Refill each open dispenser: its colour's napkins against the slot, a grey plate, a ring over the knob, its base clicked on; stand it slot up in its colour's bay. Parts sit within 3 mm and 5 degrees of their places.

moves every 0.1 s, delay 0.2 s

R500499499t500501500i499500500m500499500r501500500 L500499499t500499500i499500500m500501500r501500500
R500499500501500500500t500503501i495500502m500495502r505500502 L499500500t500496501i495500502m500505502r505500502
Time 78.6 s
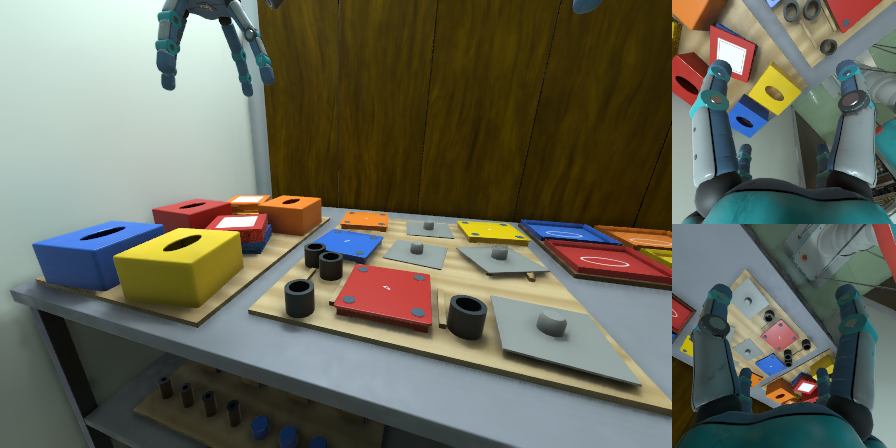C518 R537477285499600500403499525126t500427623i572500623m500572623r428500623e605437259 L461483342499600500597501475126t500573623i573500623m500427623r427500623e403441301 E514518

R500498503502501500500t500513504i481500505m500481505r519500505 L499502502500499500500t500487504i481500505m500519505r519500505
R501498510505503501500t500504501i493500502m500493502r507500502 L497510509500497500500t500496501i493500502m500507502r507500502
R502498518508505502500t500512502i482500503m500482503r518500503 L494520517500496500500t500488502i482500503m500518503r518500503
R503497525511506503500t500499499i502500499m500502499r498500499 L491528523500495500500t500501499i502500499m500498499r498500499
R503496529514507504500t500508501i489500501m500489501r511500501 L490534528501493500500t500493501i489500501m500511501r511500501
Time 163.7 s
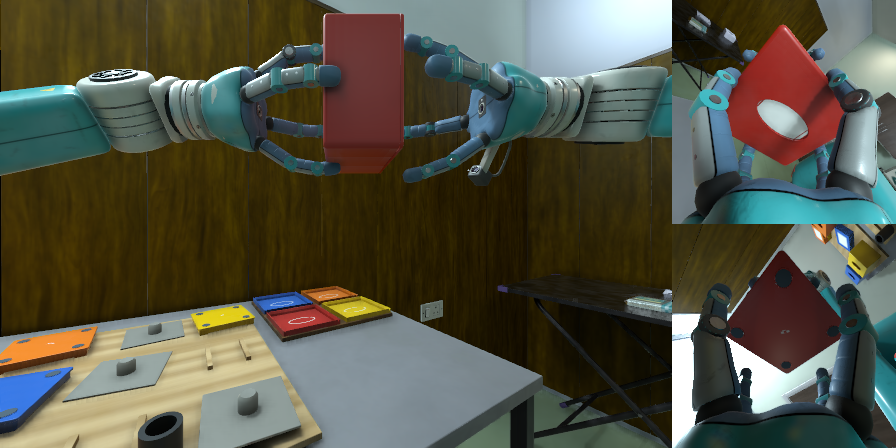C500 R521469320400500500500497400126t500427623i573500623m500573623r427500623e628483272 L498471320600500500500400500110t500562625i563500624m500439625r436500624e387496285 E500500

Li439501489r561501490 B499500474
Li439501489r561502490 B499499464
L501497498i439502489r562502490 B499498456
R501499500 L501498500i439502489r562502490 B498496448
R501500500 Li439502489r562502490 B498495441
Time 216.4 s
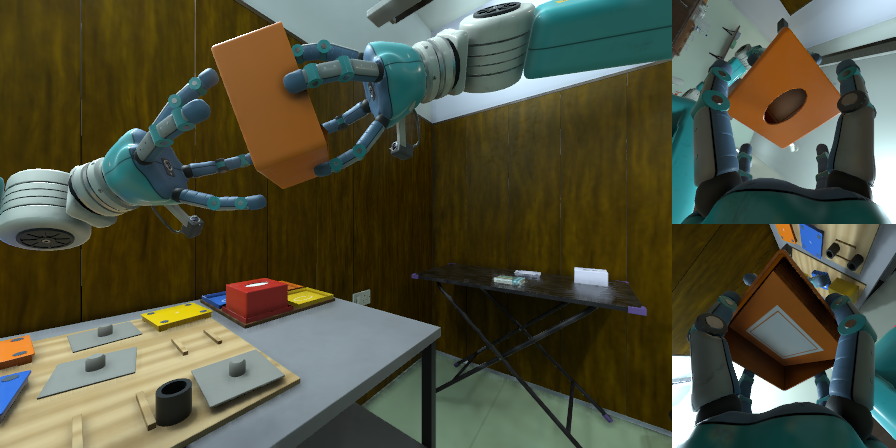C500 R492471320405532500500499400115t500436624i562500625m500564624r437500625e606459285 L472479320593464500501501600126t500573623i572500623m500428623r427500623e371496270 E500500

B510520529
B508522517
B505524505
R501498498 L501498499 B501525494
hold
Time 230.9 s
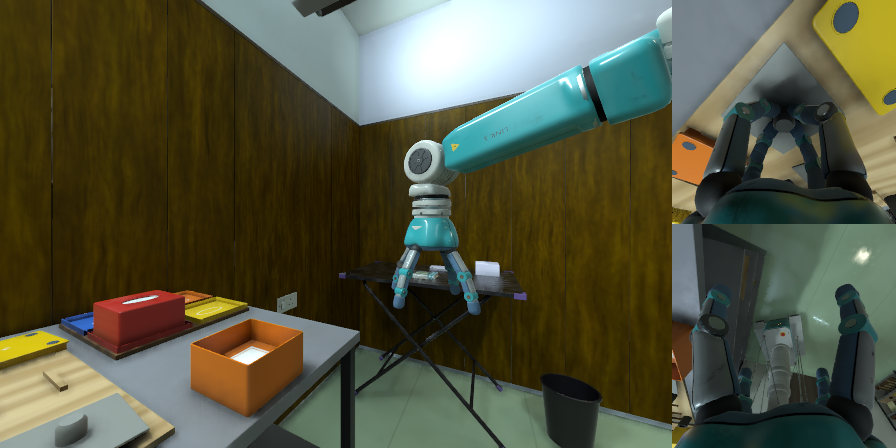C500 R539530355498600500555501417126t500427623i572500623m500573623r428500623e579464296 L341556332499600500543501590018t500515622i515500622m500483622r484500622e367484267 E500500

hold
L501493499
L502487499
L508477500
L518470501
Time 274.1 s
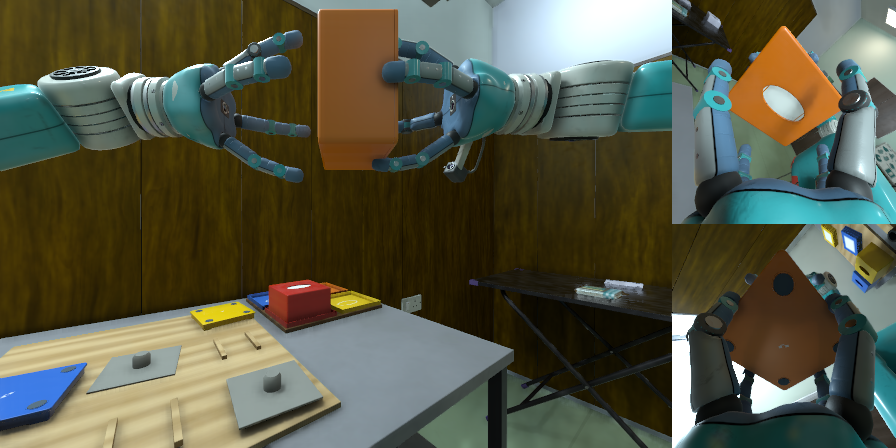C500 R513469320400500500500500400114t500436624i561500625m500564624r438500625e624479276 L489470320600500499500400500126t500573623i573500623m500427623r427500623e384501281 E500500

Rm499438489
R500498499m499438489 L500498498
Rm499438489
Rm499438489 L500499498
Rm498438489 L500499498
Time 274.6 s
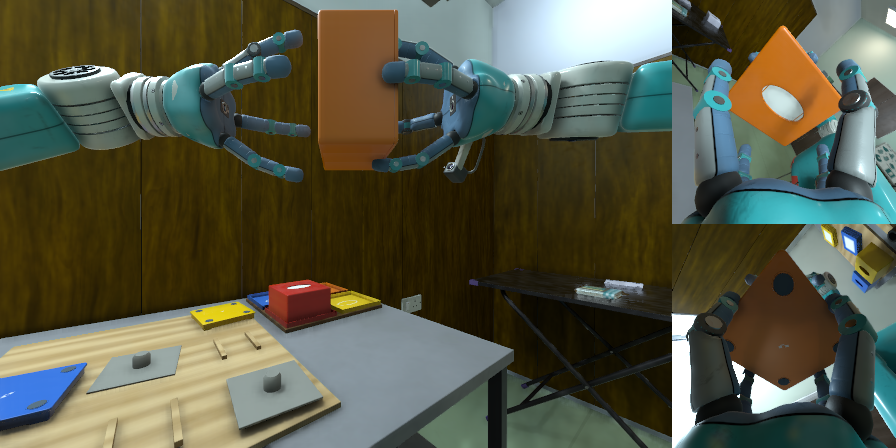C500 R513469320400500500500500400114t500436624i561500625m500564624r438500625e624479276 L489470320600500499500400500126t500573623i573500623m500427623r427500623e384501281 E500500

Rm498438489
Rm498438489
Rm498438489 L501498499
Rm498438489 L503498499
Rm498437489 L507498499500499500500
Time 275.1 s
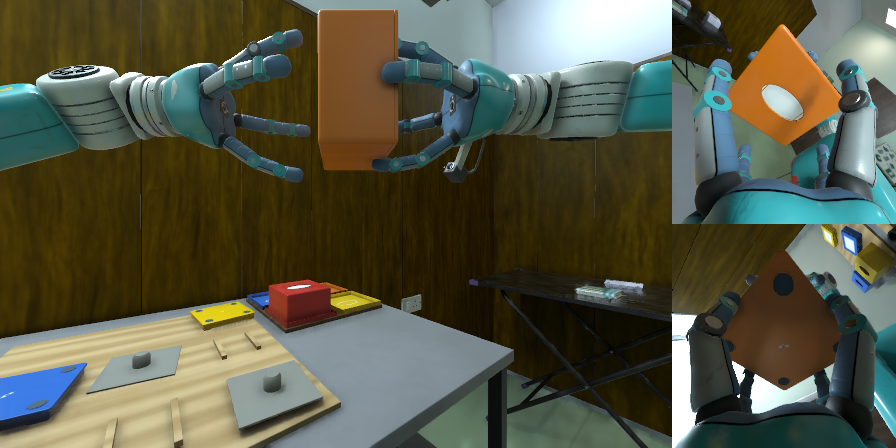C500 R513469320400500500500500400114t500436624i561500625m500564624r438500625e624479276 L489470320600500499500400500126t500573623i573500623m500427623r427500623e384501281 E500500

Rm498437489 L513498500
Rm498437489 L516498499
Rm498437489 L515498499e506494506
Rm498437489 L511498499
Rm498437489 L506498499
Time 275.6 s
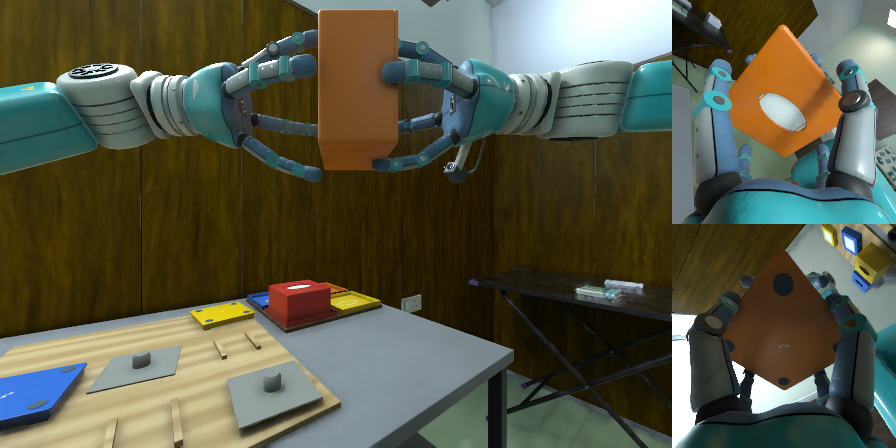C500 R513469320400500500500500400114t500436624i561500625m500564624r438500625e624478276 L495470320600500500500400500126t500573623i573500623m500427623r427500623e386499283 E500500

Rm498437489 L503499499
Rm498437489
Rm498437489
Rm498437489 L500498499t500495500i495500499m500505500r505500500
Rm498437489 Lt500488500i487500499m500513500r513500500
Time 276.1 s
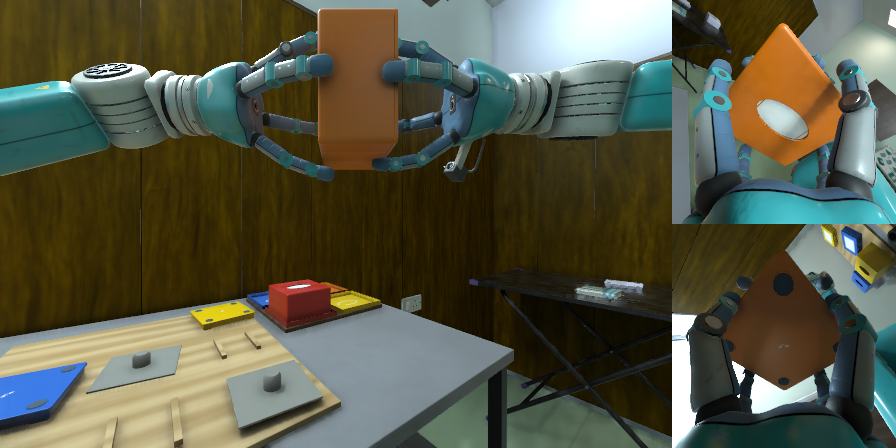C500 R513469320400500500500500400114t500436624i561500625m500564624r438500625e624478276 L497470320600500500500400500126t500573623i573500623m500427623r427500623e388498285 E500500

Rm498437489 Lt500488500i489500499
Rm498437489 Lt500493500i497500500m500503500r502500500
Rm498437489 Lt500493503i484500504m500514503r517500504
Rm498437489 Lt500476503i459500502m500539501r541500501
Rm498437489 Lt500461500i438500492m500560491r562500491
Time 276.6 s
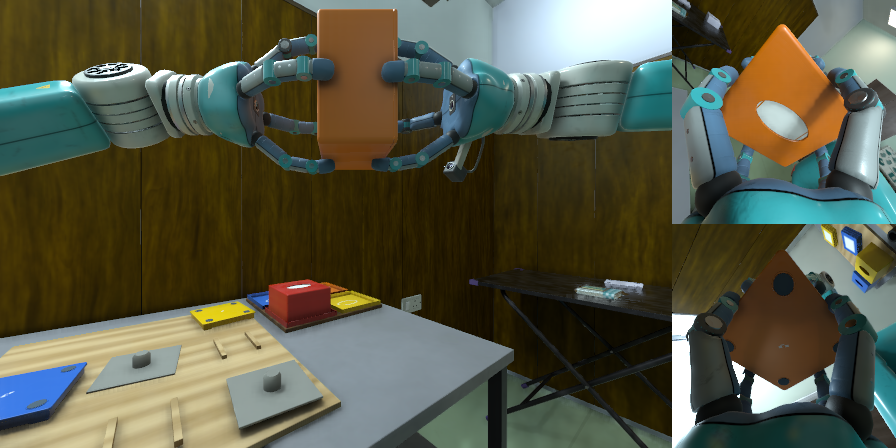C500 R513469320400500500500500400114t500436624i561500625m500564624r438500625e624478276 L497470320600500500500400500115t500564623i566500622m500436623r434500622e388498285 E500500

Rm498437489 Lt500460498i439500490r562500489
Rm498437489
Rm498437489
Rm498437489 Lm500558489
Rm498437489
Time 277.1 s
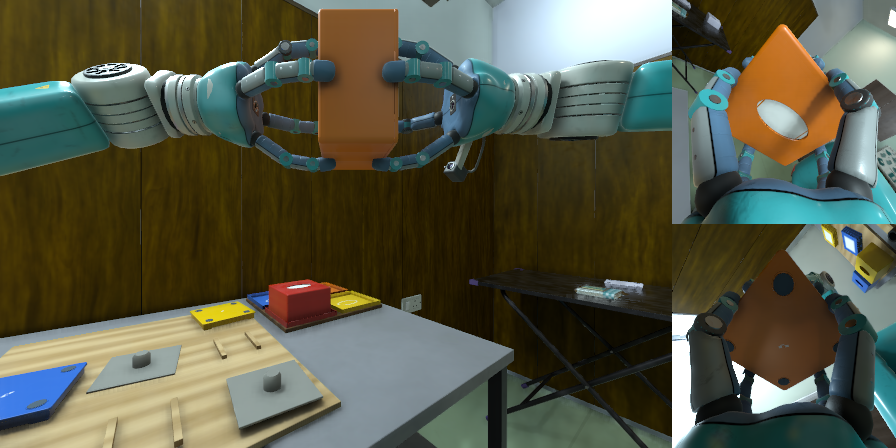C500 R513469320400500500500500400114t500436624i561500625m500564624r438500625e624478276 L497470321600500500500400500110t500562625i564500624m500439624r436500624e388498285 E500500

Rm498437489
Rt500530501i456500497m498451497r545500497
Rt500510502i485500502m499483503r516500502
Rt500499500i501500500m500501500r499500500
Rt500498500i502500500m500502500r498500500
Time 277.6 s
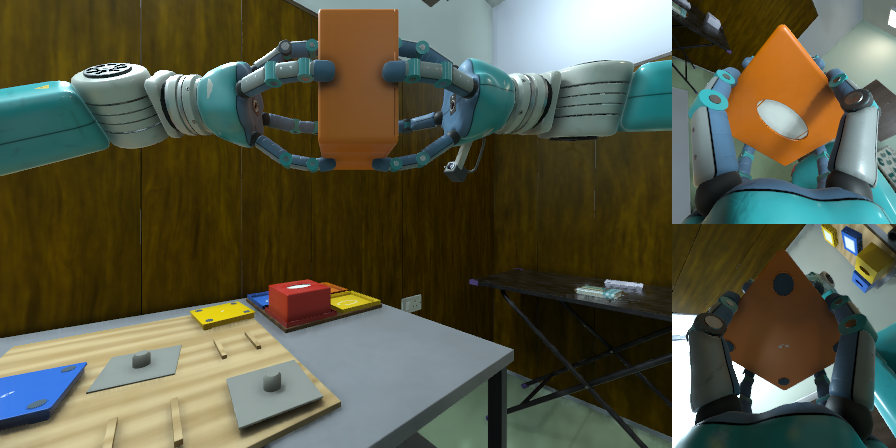C500 R513469320400500500500500400115t500436624i561500625m500564624r438500625e624478276 L497470321600500500500400500110t500562625i564500624m500438624r436500624e388498285 E500500

Rt500497500i503500501m500503501r497500501
Rt500497500i503500501m500503501r496500501
Rt500493499i506500500m500504500r495500500
Rt500495499i506500499m500503499r496500499
Rr497500499
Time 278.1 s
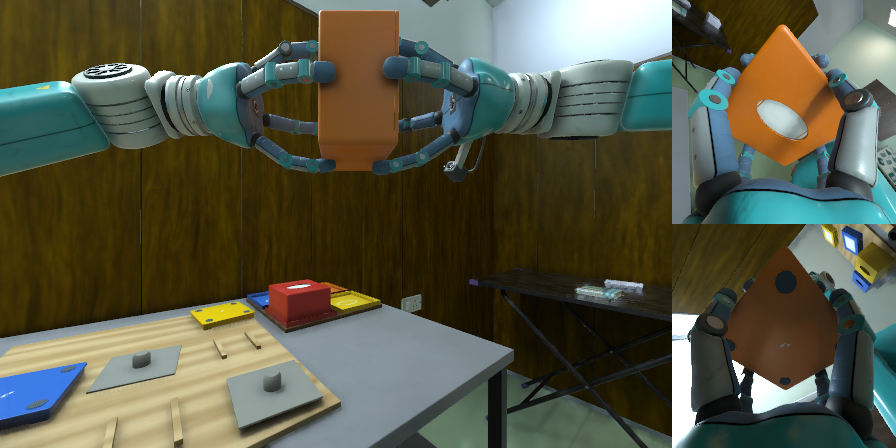C500 R513469320400500500500500400125t500431624i567500625m500569625r432500625e624478276 L497470321600500500500400500110t500562625i564500624m500438624r436500624e388498285 E500500

Ri502500499m500502499r497500499
Rr498500499
R503499499
R506499499
R512499499
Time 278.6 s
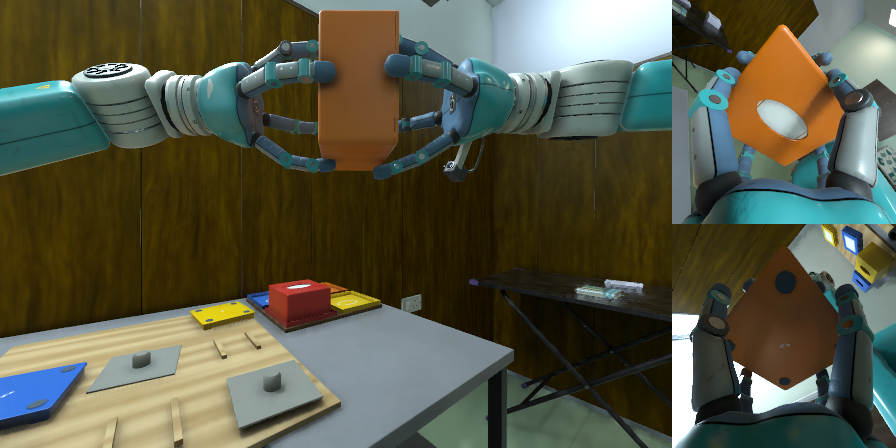C500 R513469320400500500500500400126t500427623i572500624m500572624r428500624e624478276 L497470321600500500500400500110t500562625i564500624m500438624r436500624e388497285 E500500

R516499498
R513498498
R508498498
hold
R501499499
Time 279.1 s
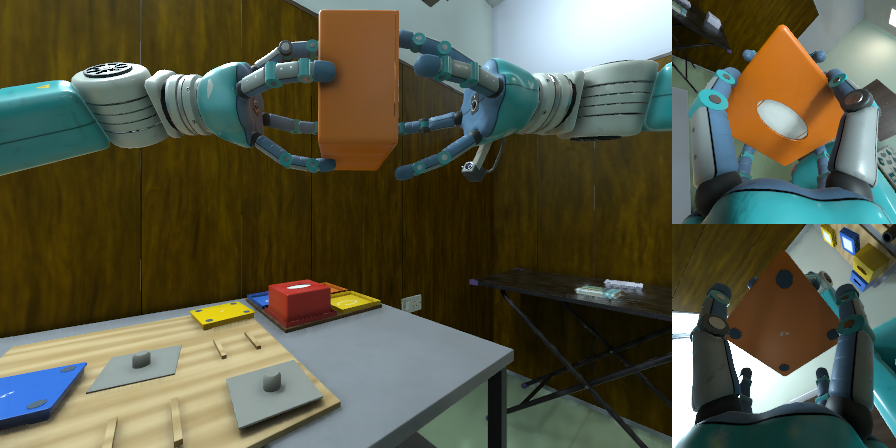C500 R520469320400500500500500400126t500427623i573500624m500572624r428500623e627479273 L497470321600500500500400500110t500562625i564500624m500438624r436500624e388497285 E500500

hold
R500498499
B499500499
B494500489
B485500472
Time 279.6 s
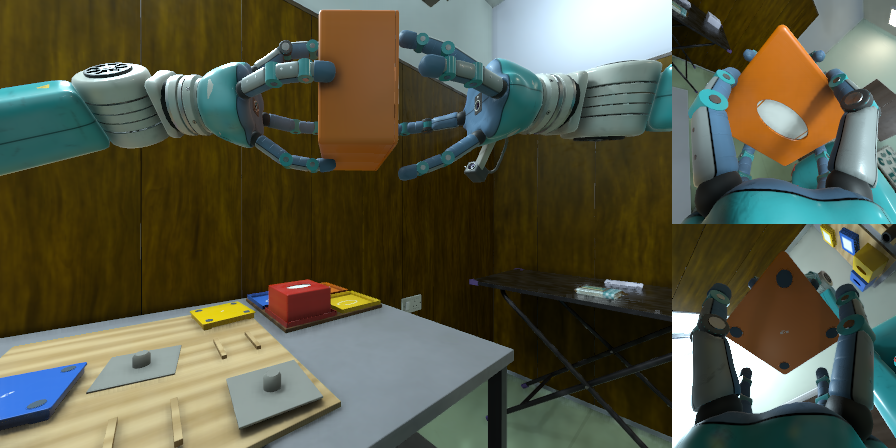C500 R520469320400500500500500400126t500427623i573500624m500572624r428500623e628479272 L497470321600500500500400500110t500562625i564500624m500438624r436500624e388497285 E500500

R502498496 B477500457
L502497495 B473499449
B475497448
R500499501 L500499502 B482496455
B492495467
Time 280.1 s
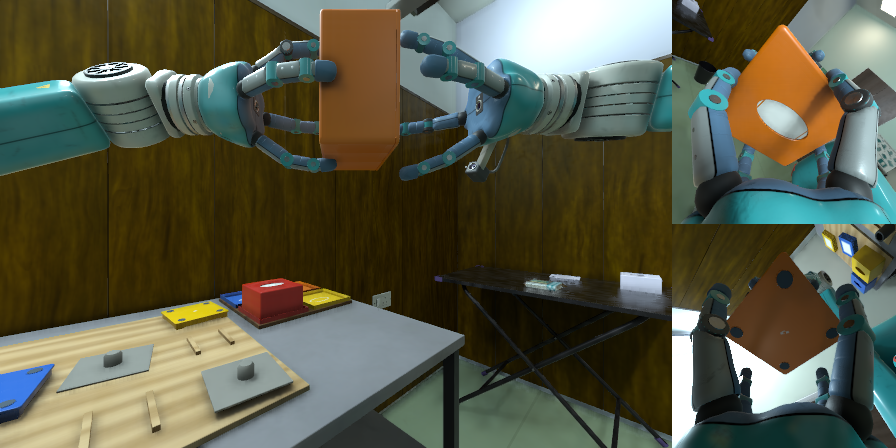C500 R520469320400500500500500400126t500427623i573500624m500572624r428500623e628479273 L498470320600500500500400500110t500562625i564500624m500438624r436500624e388498285 E500500

B498494474
R499500502 B500493470
B500492457
B499491448
R501499499 B499489444
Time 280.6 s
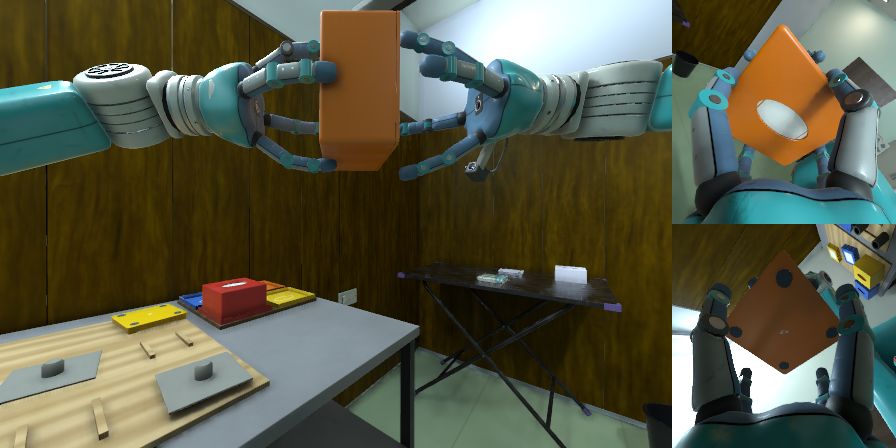C500 R520469320400500500500500400126t500427623i573500624m500572624r428500623e627479274 L497470321600500500500400500110t500562625i564500624m500438624r436500624e387497282 E500500

B500487443
B500485453
B500482473
B500481488
B503480496
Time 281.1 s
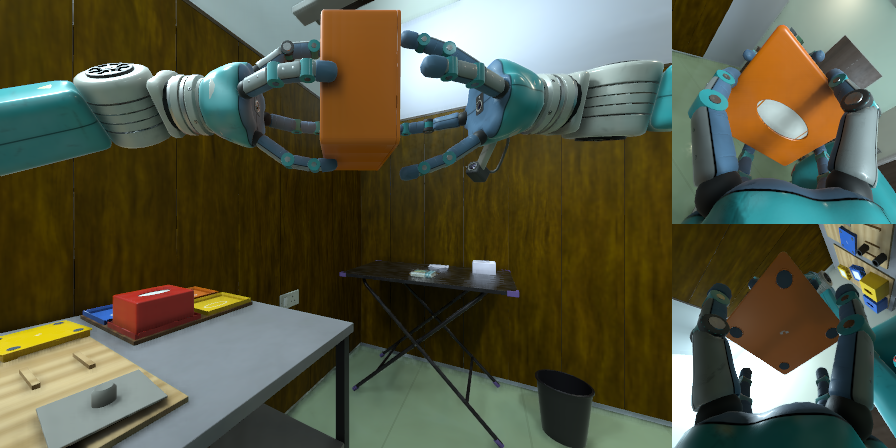C500 R521469320400500500500500400126t500427623i573500624m500572624r428500623e627479273 L498470321600501500501400500110t500562625i564500624m500438624r436500624e387497283 E500500

L500498498 B512479492
B523479491
B532479489
B541479483
B550478478
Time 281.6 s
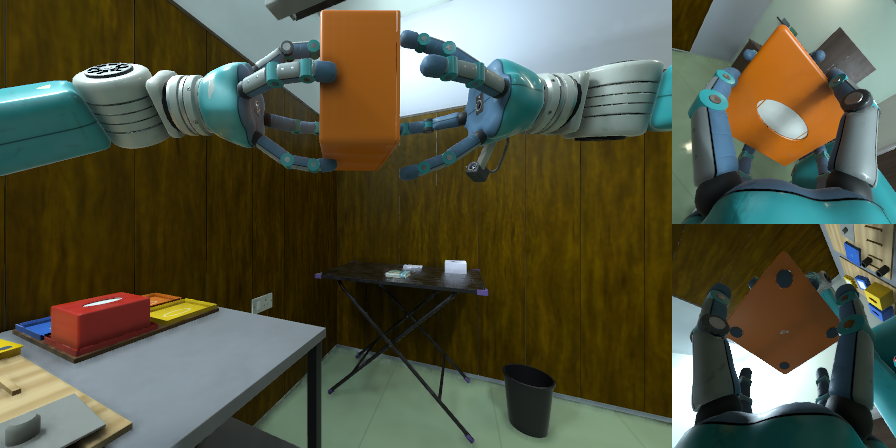C500 R520469320400500500500500400126t500427623i573500624m500572624r428500623e628479272 L497470321600500500500400500110t500562625i564500624m500438624r436500624e388498285 E500500

B556477472
B560477466
B564476465
B565474466
B565473466
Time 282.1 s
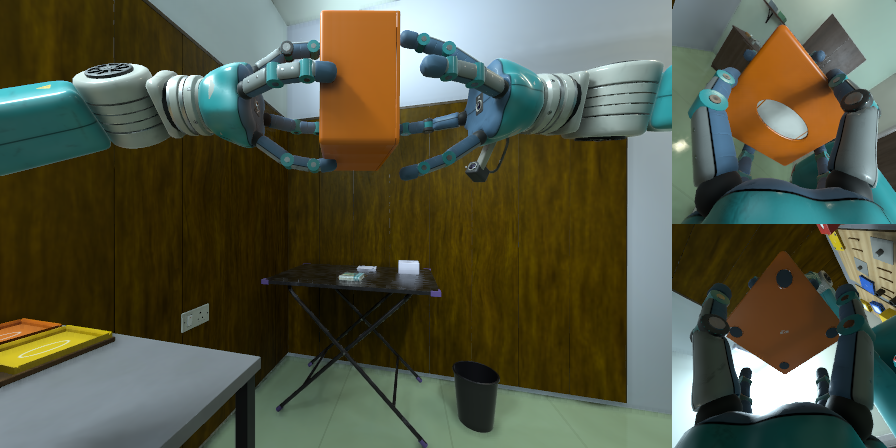C500 R520469320400500500500500400126t500427623i573500624m500572624r428500623e627479271 L497470321600500500500400500110t500562625i564500624m500438624r436500624e387498279 E500500

B562473469
B557471473
B551470478
B544469485
B535468493
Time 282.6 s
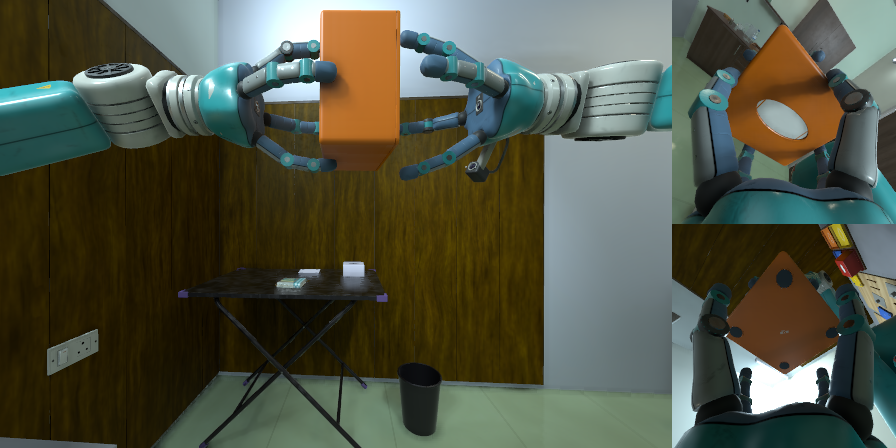C500 R520469320400500500500499400126t500427623i573500624m500572624r428500623e627479271 L497470321600500500500400500110t500562625i564500624m500438624r436500624e387497279 E500500

B524468501
B514467510
hold
R499498498
L497498498500499499500
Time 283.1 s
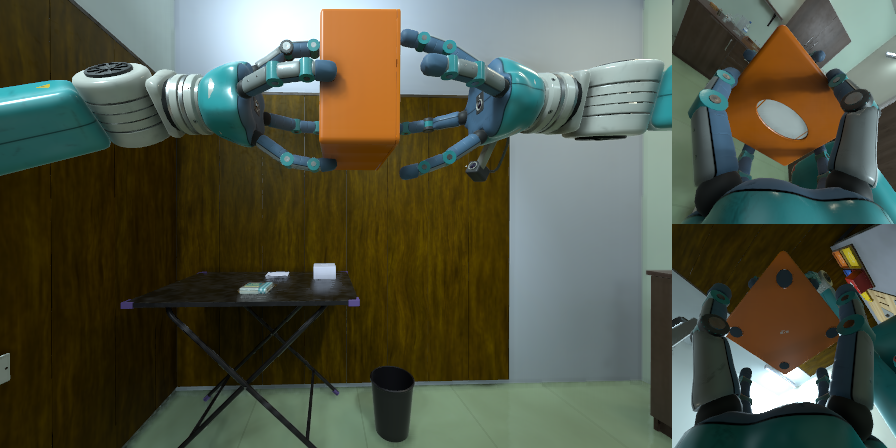C500 R521469320400500500500500400126t500427623i573500624m500572624r428500623e628479270 L498470320600500500500400500110t500562625i564500624m500438624r436500624e388497285 E500500

hold
Lt500462498i440500490m500559489r562500489
R500498498
hold
hold
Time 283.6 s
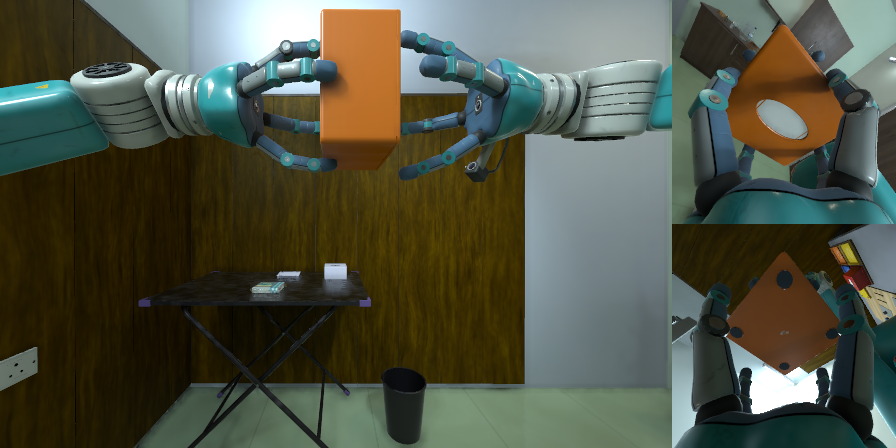C500 R520469320400500500500500400126t500427623i573500624m500572624r428500623e628479272 L498470320600500501500400500110t500562625i564500624m500438624r436500624e388497284 E500500

hold
hold
L497499498500500501500 B500500500
L492500496500500504500
L481503493500500508500
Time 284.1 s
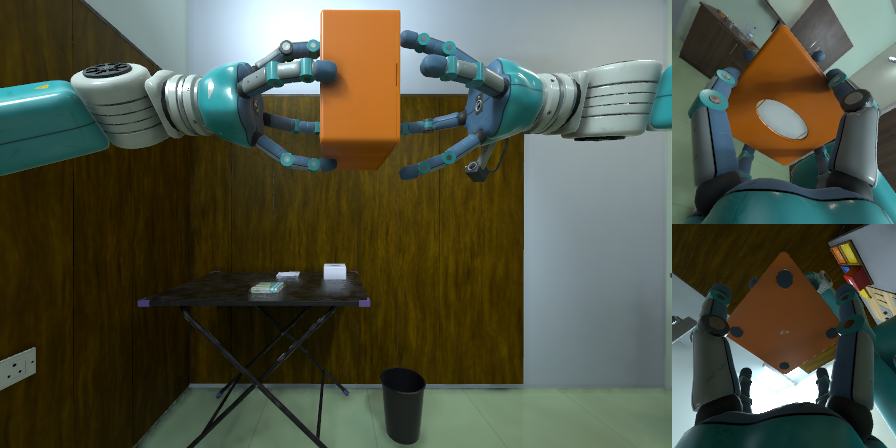C500 R520469320400500500500500400126t500427623i573500624m500572624r428500623e628479272 L497470320600500501500400500110t500562625i564500624m500438624r436500624e388498285 E500500

L470506492500500513500
L463507490500500516500
L460508488500500518500
L459508488500500518500
L459508488500500518500
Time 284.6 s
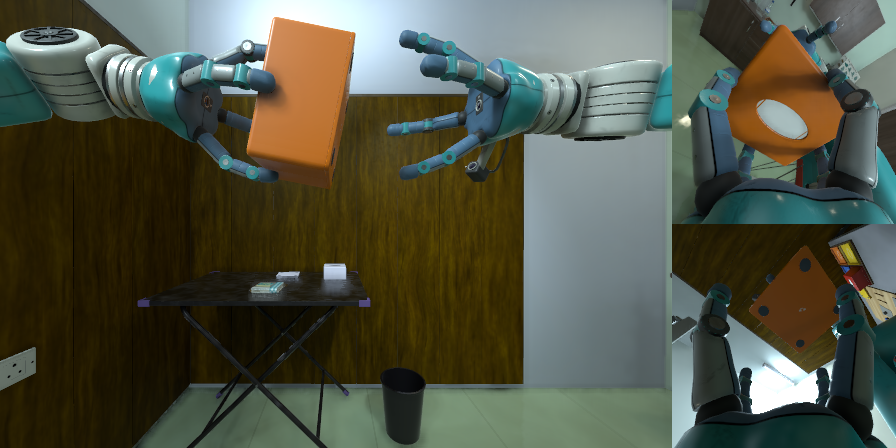C500 R520469320400500500500500400126t500427623i573500624m500572624r428500623e628479272 L483474317597522501522403501110t500562625i564500624m500438624r436500624e378490278 E500500

L459509488500500519500
L459509489500500519500
L459509489500501518500
L459509489500501518500
L460509489500500519500
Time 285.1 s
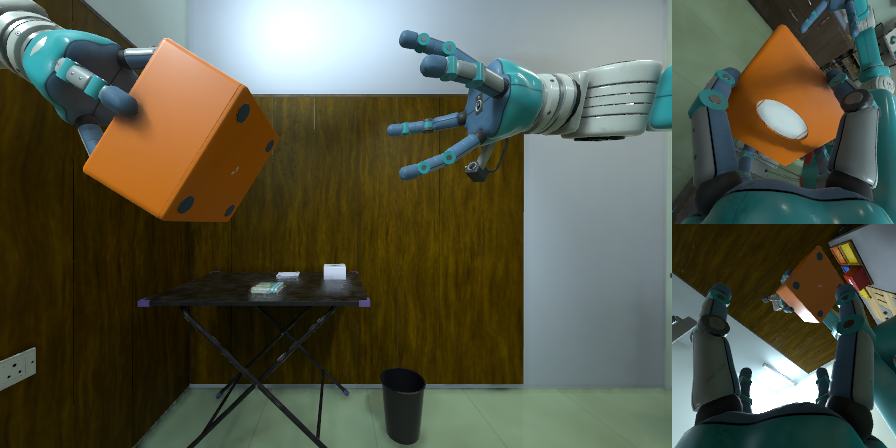C500 R520469320400500500500500400126t500427623i573500624m500572624r428500623e628479272 L459481311583555501555417501110t500562625i564500624m500438624r436500624e367478265 E500500

L460509489500500519500
L459509488500500519500e492485479
L459509488500500519500e493485479
L460510489501500519500
L460510489500500518500
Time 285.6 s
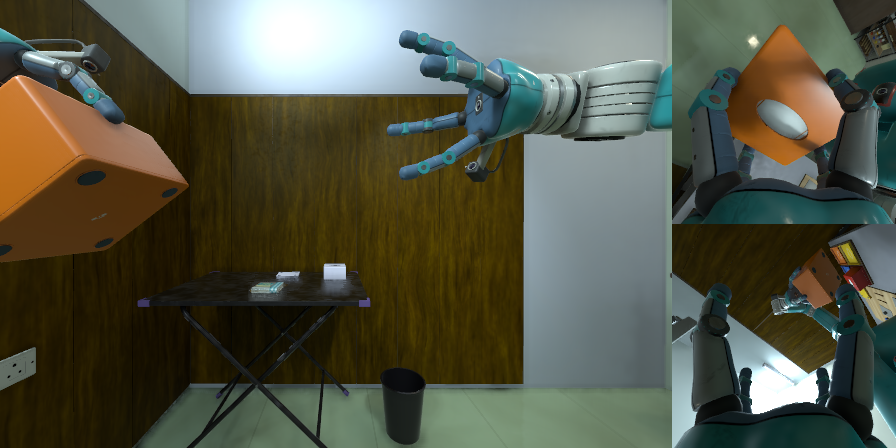C500 R520469320400500500500500400126t500427623i573500624m500572624r428500623e628479272 L436488305558581500581442501110t500562625i564500624m500438624r436500624e361469254 E500500

L459510489500500519500
L459510489500500519500
L459510489500500519500
L460510489500500519500
L460510488500500519500
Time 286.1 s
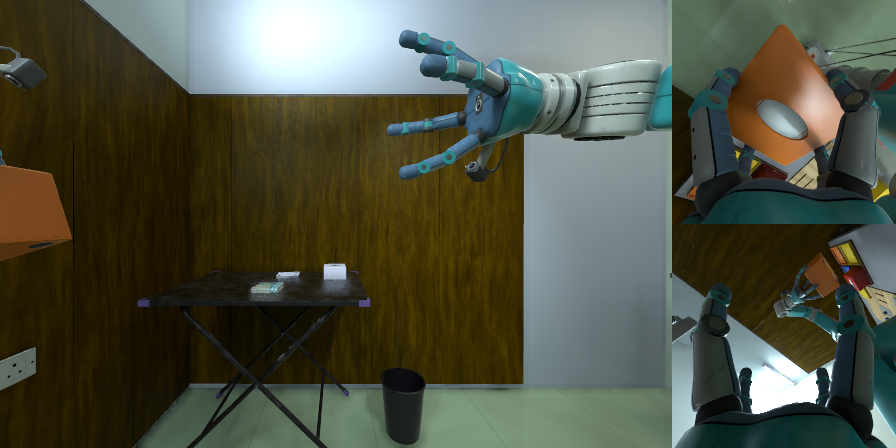C500 R520469320400500500500500400126t500427623i573500624m500572624r428500623e628479272 L410495299522597501597478500110t500562625i564500624m500438624r436500624e358464242 E500500

L460510488500500518500
L460510489500500518500
L459510489500500517500
L459510489500500514500
L459510489501500510500
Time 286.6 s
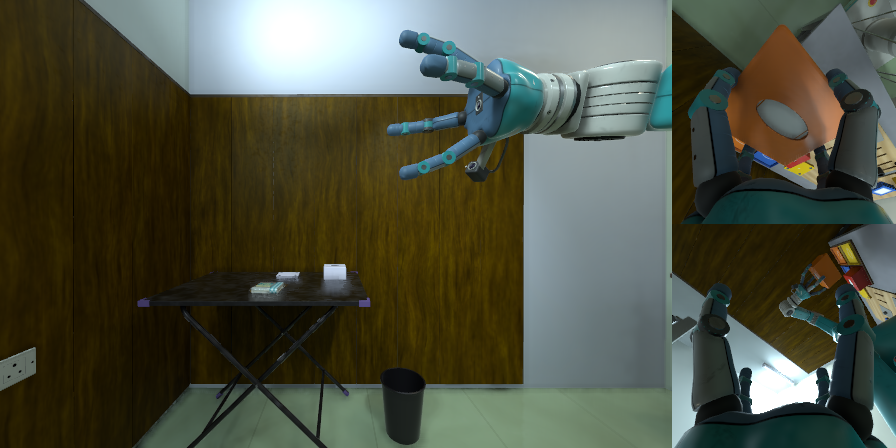C500 R520469320400500500500500400126t500427623i573500624m500572624r428500623e628479272 L389501294491600501600509500110t500562625i564500624m500439624r436500624e357461234 E500500

L459510489501500506500
L459509489500500504500
L459509489500500504500
L459510489500500504500
L459510489500500503500
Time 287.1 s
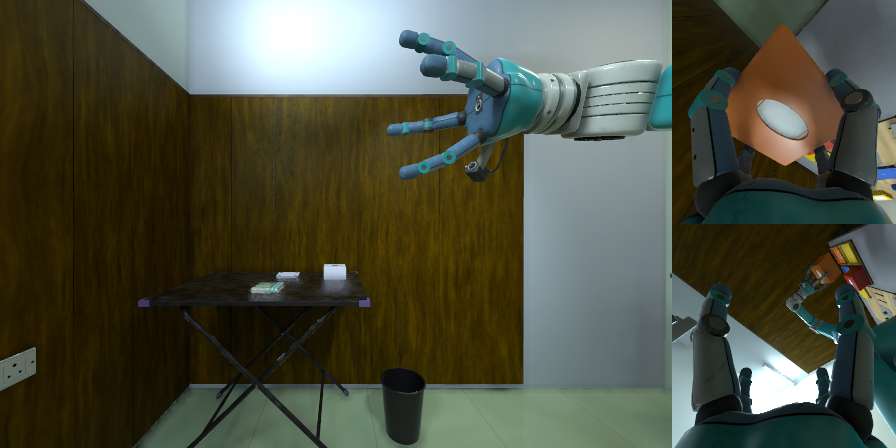C500 R520469320400500500500500400126t500427623i573500624m500572624r428500623e628479272 L366508288477597501597523500110t500562625i564500624m500439624r436500624e358455219 E500500

L458510489500500503500e503496487
L458510489501500504500
L459510489501500504500
L459510489500499504500
L459510489500500503500
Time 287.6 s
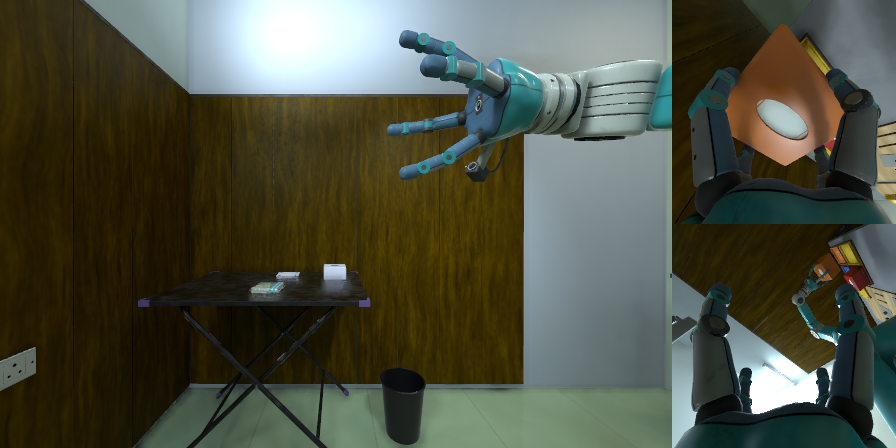C500 R520469320400500500500500400126t500427623i573500624m500572624r428500623e628479272 L342515282470596501596530500110t500562625i564500624m500439624r436500624e360451210 E500500

L458510489
L458510489500500499500
L458510489500500493500
L458510490500500488500
L460513490500500486500
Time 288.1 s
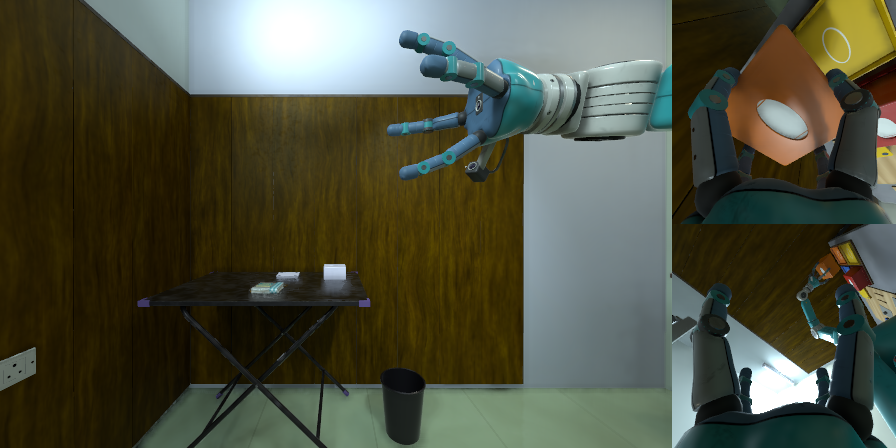C500 R520469320400500500500500400126t500427623i573500624m500572624r428500623e628479272 L319521276470595501595530500110t500562625i564500624m500439624r436500624e360451210 E500500

L463516491500500485500
L469520492500500487500
L476524494500500491500
L485520496500500495500
L494511498
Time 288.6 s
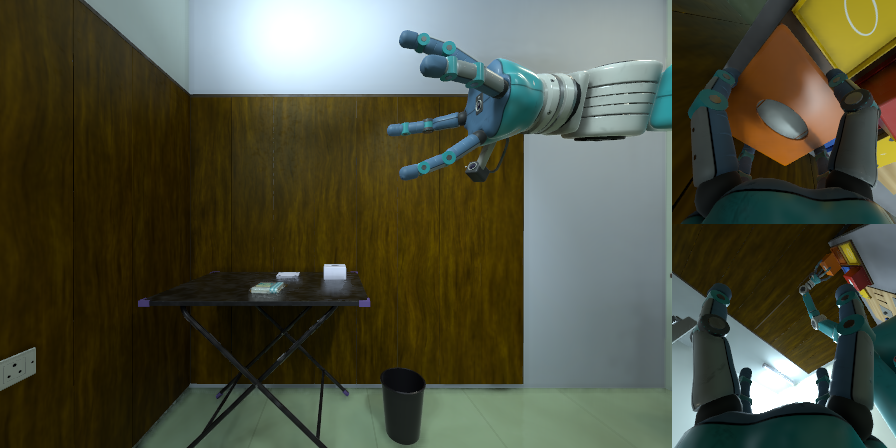C500 R520469320400500500500500400126t500427623i573500624m500572624r428500623e628479272 L300532272496600500600504500110t500562625i564500624m500439624r436500624e356462222 E500500

L498503499
Lt500463498m501560488r563500488
L500498499500500500500
hold
hold
hold
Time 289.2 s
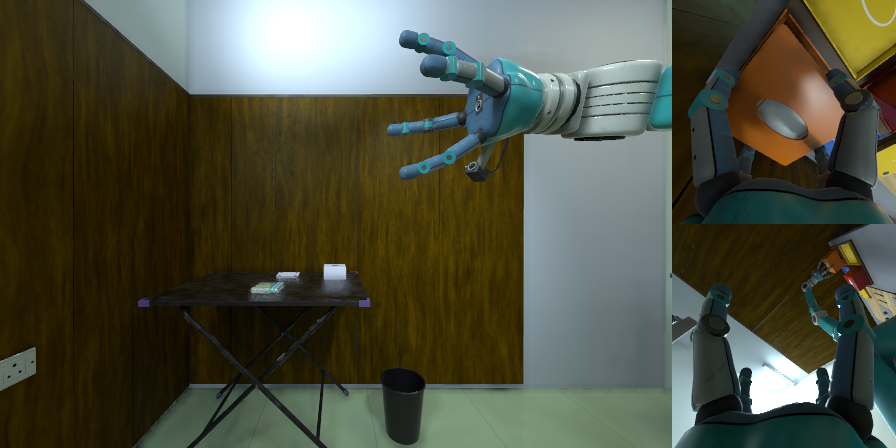C500 R520469320400500500500500400126t500427623i573500624m500572624r428500623e628479272 L297537271499600500600501500110t500562625i564500624m500439624r436500624e354468228 E500500

hold
hold
L501497500
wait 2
L501499499
L503501499
L504505499500499500500
L504507499
L503508499
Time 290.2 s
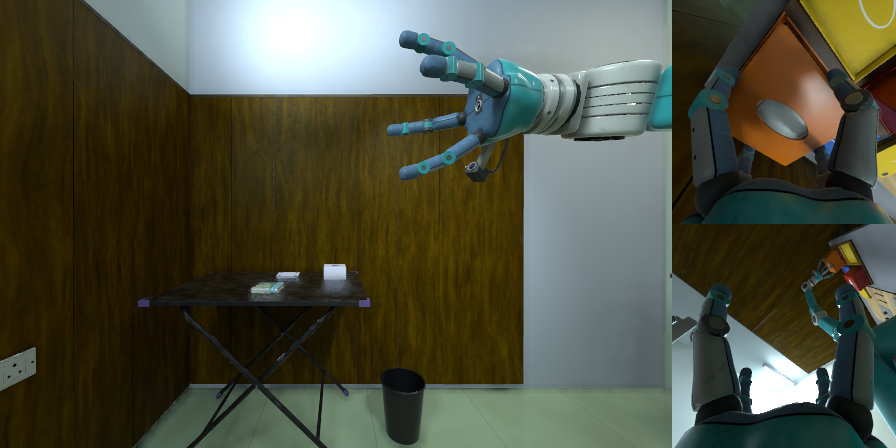C500 R520469320400500500500500400126t500427623i573500624m500572624r428500623e628479272 L298538271499600500600501500110t500562625i564500624m500439624r436500624e354468227 E500500

L501507499
L501505500
L500502499
L499501498
L498501497
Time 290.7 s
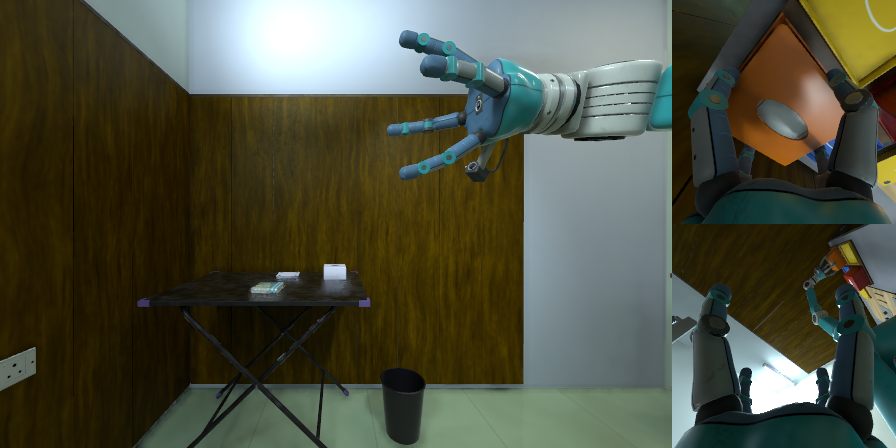C500 R520469320400500500500500400126t500427623i573500624m500572624r428500623e628479272 L299542271499600500600501501110t500562625i564500624m500439624r436500624e354468227 E500500

hold
L499502497
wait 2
L499500498500500500500t500481502i468500502m501532501r534500501
L500498499t500500501i500500501m500500501r500500501
Lt500502500i501500500m500499500r499500500
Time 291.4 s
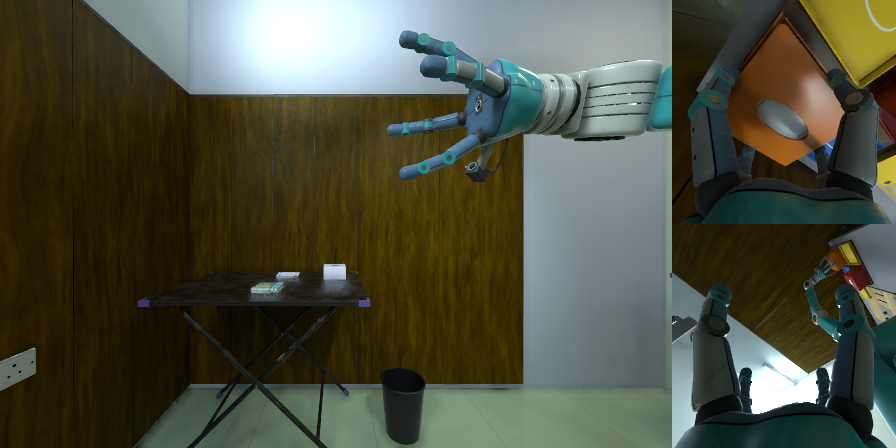C500 R521469320400500500500500400126t500427623i573500624m500572624r428500623e628479272 L299542271500600501600500501110t500562625i564500624m500439624r436500624e354469228 E500500

Lt500502500i502500500m500498500r498500500
Lt500503500i503500500m500497500r497500500
L500498499t500508499i504500500m500494500r495500500
L500494499i504500500m500493500r495500500
L500489499m500495499
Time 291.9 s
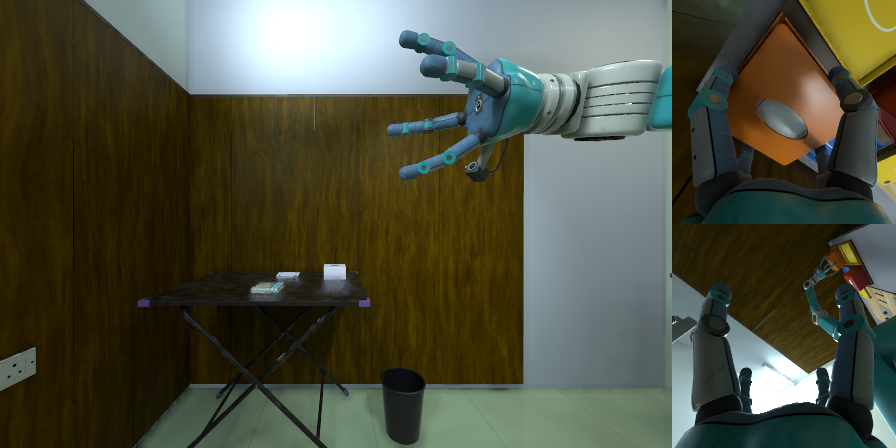C500 R520469320400500500500500400126t500427623i573500624m500572624r428500623e628479272 L299542271500600500600500501118t500566624i568500624m500435624r433500624e354469228 E500500

L500480499
L500473500r499500500
L500477500i501500500
L500486499m500499500
L500493500
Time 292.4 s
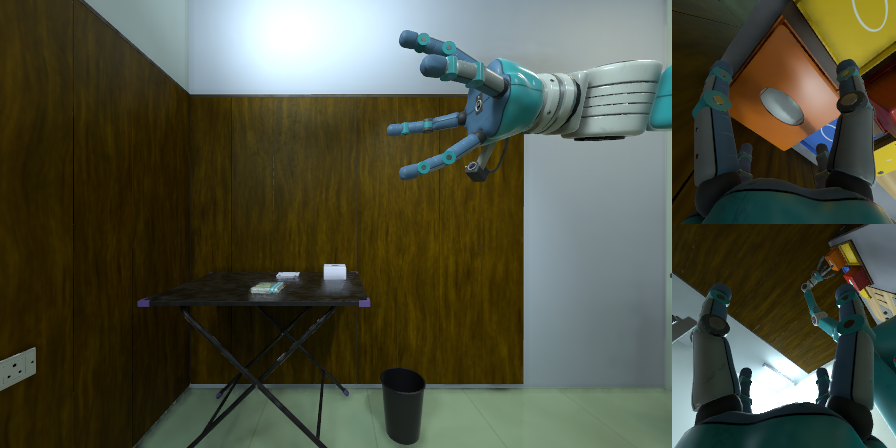C500 R520469320400500500500500400126t500427623i573500624m500572624r428500623e628479272 L299534271500600501600500501126t500573623i572500624m500428624r428500624e355466226 E500500

hold
L500499499
hold
hold
hold
hold
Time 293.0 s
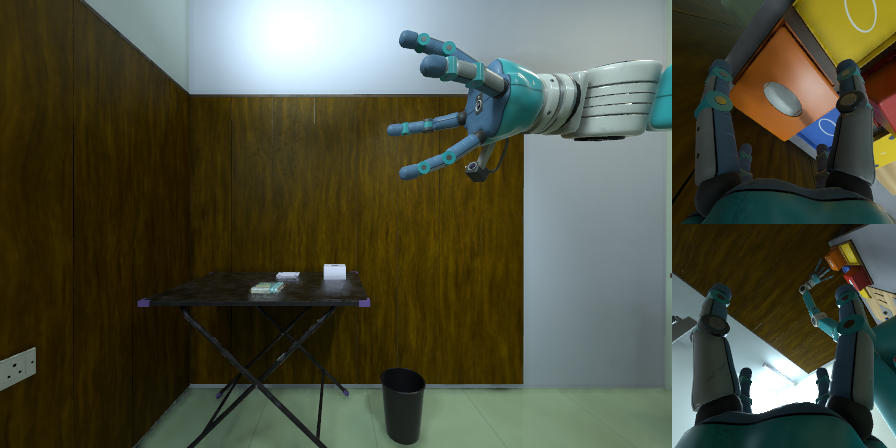C500 R520469320400500500500500400126t500427623i573500624m500572624r428500623e628479272 L299531271500600500600500501126t500573623i573500624m500427623r427500623e355465226 E500500

L500500500
hold
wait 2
B498500501
B492500505
B483500511
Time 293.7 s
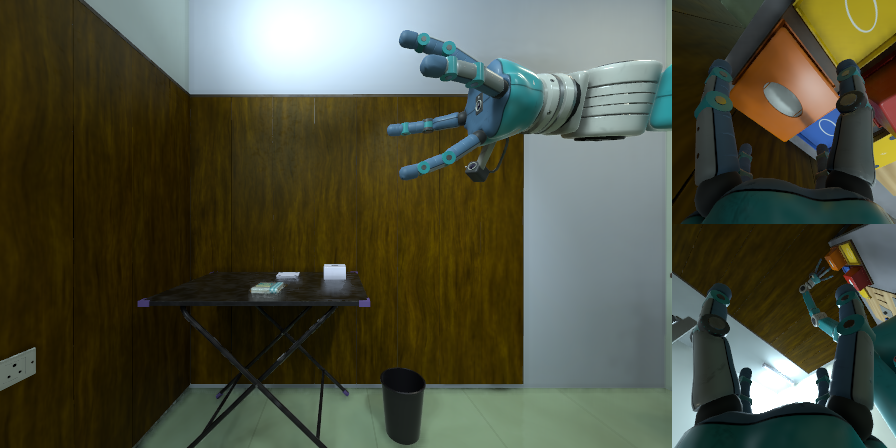C500 R520469320400500500500500400126t500427623i573500624m500572624r428500623e628479272 L299531271500600500600500501126t500573623i573500624m500427623r427500623e355465226 E500500

B473500516
B465500521
L500498497 B458500527
B451500533
L500499498 B444501537
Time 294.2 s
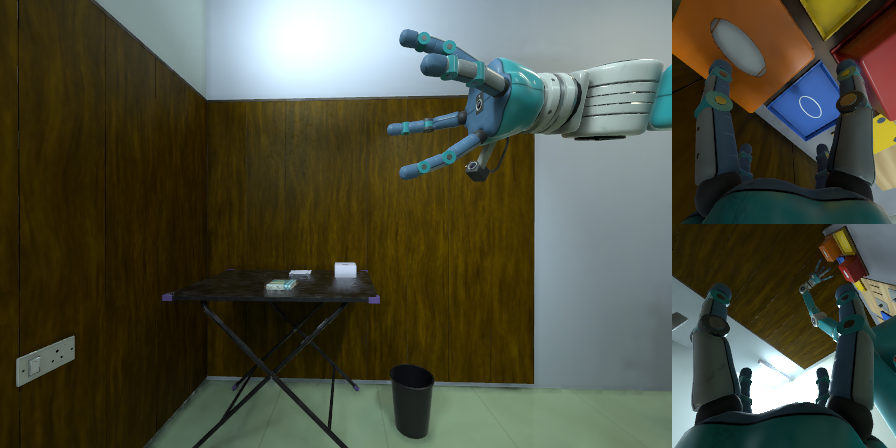C500 R520469320400500500500500400126t500427623i573500624m500572624r428500623e628479273 L299531271500600500600500501126t500573623i573500624m500427623r427500623e355465229 E500500

R500497497 L500498497 B440501541
B435501549
R499499499 L499498498 B433501553
L500499499 B431500558
R500499499 B431500561
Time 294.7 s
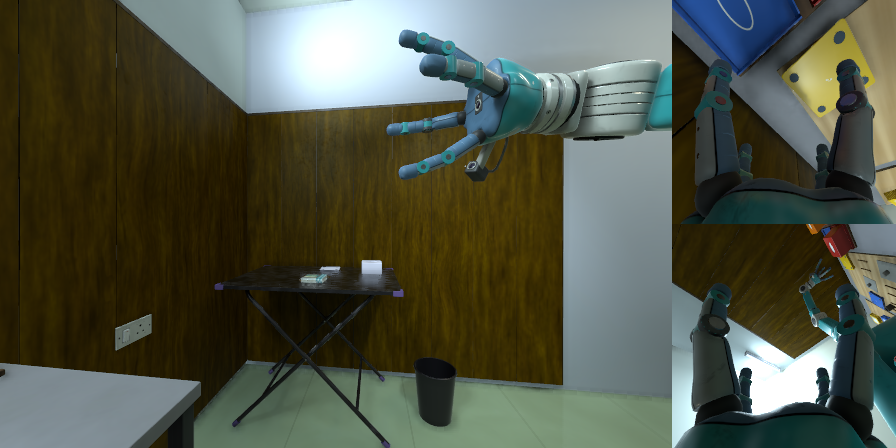C500 R520469320400500500500500400126t500427623i573500624m500572624r428500623e629479275 L299531271500600500600500501126t500573623i573500624m500427623r427500624e355465231 E500500

B433500560
B436500560
B441500558
B445500555
B451500552
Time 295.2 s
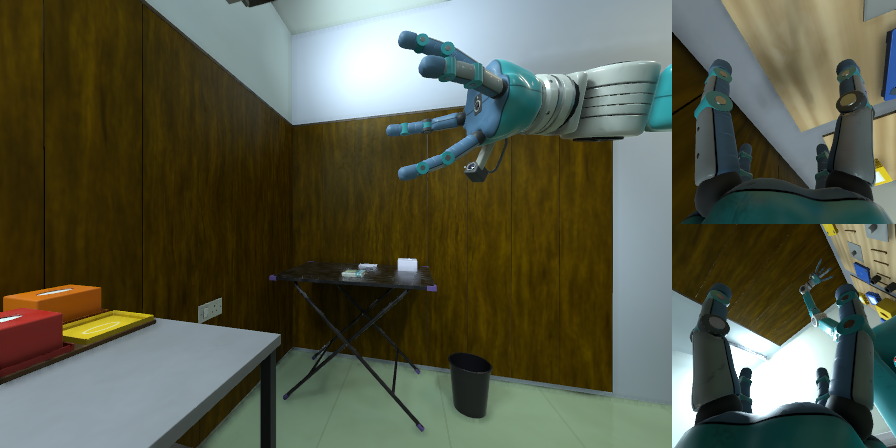C500 R520469320400500500500500400126t500427623i573500624m500572624r428500623e629479274 L299531270500600501600500501126t500573623i573500624m500427623r427500623e355465231 E500500

B458500548
B467501542
B475501536
L500499502 B484501531
L500499502
